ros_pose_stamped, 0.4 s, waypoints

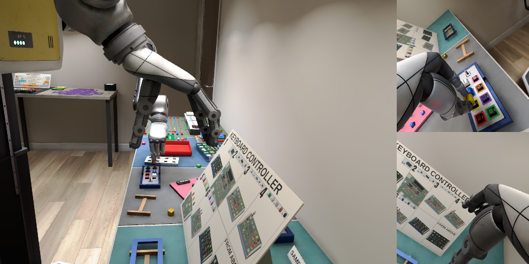R 625 -259 343, 4 2 -100, 91 41 5, 104, tips 9 -10 133, 25 112 135, 7 113 135, -11 113 131. L 387 261 67, 2 -5 -100, -36 93 -5, 3, tips 16 -35 134, 17 -62 136, 7 -48 73, -11 -45 64. Base. Camera 753 -665 480, -20 94 -28, 97 22 6
right_pose: {position: {x: 0.6251, y: -0.2590, z: 0.3429}, orientation: {x: 0.544, y: 0.839, z: 0.021, w: 0.012}}
right_gripper: {position: 0.1037}
right_thumb: {thumb_x: 0.0088, thumb_y: -0.0100, thumb_z: 0.1331}
right_index: {index_x: 0.0249, index_y: 0.1123, index_z: 0.1349}
right_middle: {middle_x: 0.0065, middle_y: 0.1127, middle_z: 0.1353}
right_ring: {ring_x: -0.0114, ring_y: 0.1131, ring_z: 0.1313}
left_pose: {position: {x: 0.3867, y: 0.2614, z: 0.0668}, orientation: {x: -0.182, y: 0.983, z: -0.026, w: 0.004}}
left_gripper: {position: 0.0032}
left_thumb: {thumb_x: 0.0160, thumb_y: -0.0355, thumb_z: 0.1343}
left_index: {index_x: 0.0175, index_y: -0.0621, index_z: 0.1357}
left_middle: {middle_x: 0.0071, middle_y: -0.0476, middle_z: 0.0733}
left_ring: {ring_x: -0.0111, ring_y: -0.0446, ring_z: 0.0644}
base: {forward: 0.0000, left: 0.0000, turn_left: 0.000}

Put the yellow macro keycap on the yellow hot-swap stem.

right_pose: {position: {x: 0.6254, y: -0.2596, z: 0.3425}, orientation: {x: 0.544, y: 0.839, z: 0.021, w: 0.012}}
left_pose: {position: {x: 0.3892, y: 0.2618, z: 0.0662}, orientation: {x: -0.183, y: 0.983, z: -0.024, w: 0.006}}
left_gripper: {position: 0.0001}
left_thumb: {thumb_x: 0.0169, thumb_y: -0.0407, thumb_z: 0.1331}
left_index: {index_x: 0.0181, index_y: -0.0572, index_z: 0.1343}
left_middle: {middle_x: 0.0071, middle_y: -0.0474, middle_z: 0.0740}
left_ring: {ring_x: -0.0110, ring_y: -0.0446, ring_z: 0.0643}
